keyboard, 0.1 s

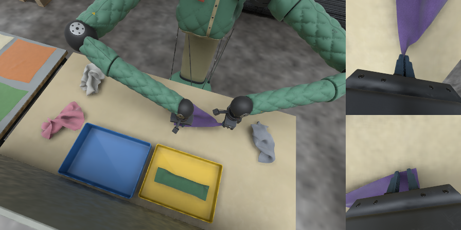R 72 833 300, 0 100 0, -98 0 19, 20. L 305 783 290, 0 100 0, 32 0 95, 2. Base. Camera 847, 3 92 40, 100 -4 0

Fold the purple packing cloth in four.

R> s1 x6 L> x2
